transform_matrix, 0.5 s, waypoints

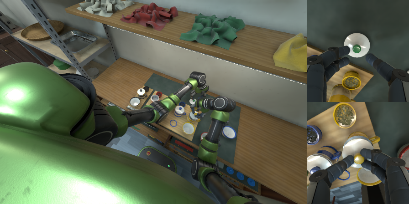R 497 -81 973, 0 0 -100, -32 -95 0, 10, tips 0 -14 145, 12 13 146, -12 13 146. L 670 -50 923, 0 0 -100, 40 -92 0, 28, tips 0 23 146, 12 -22 146, -12 -22 146. Base. Camera 94 32 1630, 45 25 -86, 49 -87 0
right matrix: 0.948 -0.318 -0.004 0.497 -0.318 -0.948 0.000 -0.081 -0.004 0.001 -1.000 0.973; gripper: 0.010; thumb: 0.000 -0.014 0.145; index: 0.012 0.013 0.146; middle: -0.012 0.013 0.146
left matrix: 0.916 0.400 0.001 0.670 0.400 -0.916 0.000 -0.050 0.001 0.000 -1.000 0.923; gripper: 0.028; thumb: 0.000 0.023 0.146; index: 0.012 -0.022 0.146; middle: -0.012 -0.022 0.146
base: 0.000 0.000 0.000

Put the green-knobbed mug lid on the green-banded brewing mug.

right matrix: 0.948 -0.318 -0.012 0.498 -0.318 -0.948 -0.023 -0.080 -0.004 0.026 -1.000 0.964; gripper: 0.000; thumb: 0.000 -0.009 0.143; index: 0.012 0.009 0.145; middle: -0.012 0.008 0.145
left matrix: 0.916 0.400 0.001 0.670 0.400 -0.916 0.000 -0.050 0.001 0.000 -1.000 0.899; gripper: 0.022; thumb: 0.000 0.019 0.145; index: 0.012 -0.020 0.146; middle: -0.012 -0.019 0.146
